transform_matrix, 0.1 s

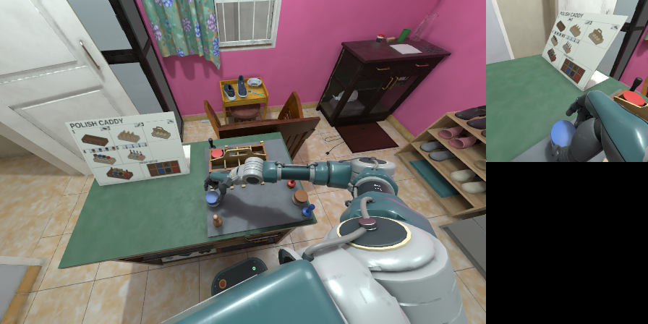R 414 -16 96, -21 50 -84, 91 42 2, 37, tips 15 11 124, 15 82 126, 6 43 74, -10 40 66, -21 39 60. Base. Head -22 55. Camera 120 -31 702, 53 -21 -82, -38 -93 0
matrix: -0.364 0.907 -0.212 0.414 0.758 0.420 0.499 -0.016 0.542 0.021 -0.840 0.096; gripper: 0.037; thumb: 0.015 0.011 0.124; index: 0.015 0.082 0.126; middle: 0.006 0.043 0.074; ring: -0.010 0.040 0.066; little: -0.021 0.039 0.060
base: 0.000 0.000 0.000
head: -0.385 0.960

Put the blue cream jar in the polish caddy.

matrix: -0.363 0.907 -0.212 0.414 0.758 0.420 0.500 -0.016 0.542 0.021 -0.840 0.091; gripper: 0.043; thumb: 0.015 0.005 0.124; index: 0.015 0.088 0.126
head: -0.383 0.960
